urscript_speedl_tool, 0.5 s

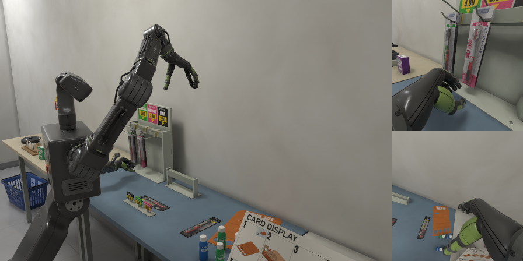R -66 211 1483, 0 100 0, 89 0 45, 96, tips 15 -12 123, 21 106 124, 4 106 125, -13 107 122, -28 104 102. L -387 798 2130, 74 59 33, 16 33 -93, 28, tips 15 -25 124, 21 -68 126, 5 -69 125, -13 -69 122, -27 -71 110. Base. Camera 863, 0 26 97, 100 1 0

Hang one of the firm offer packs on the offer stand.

speedl(in_tool([0.000, 0.001, 0.000, 0.00, 0.00, 0.00]), a=5) # right
rq_move(0) # right
set_thumb([0.000, 0.000, 0.000]) # right
set_index([0.000, 0.000, 0.000]) # right
set_middle([0.000, 0.000, 0.000]) # right
set_ring([0.000, 0.000, 0.000]) # right
set_little([0.000, 0.000, 0.000]) # right
speedl(in_tool([0.086, 0.190, 0.051, -0.78, -0.24, 0.82]), a=5) # left
rq_move(181) # left
set_thumb([0.000, 0.000, 0.000]) # left
set_index([0.000, 0.000, 0.000]) # left
set_middle([0.000, 0.000, 0.000]) # left
set_ring([0.000, 0.000, 0.000]) # left
set_little([0.000, 0.000, 0.000]) # left
set_base([0.000, 0.000, 0.000])
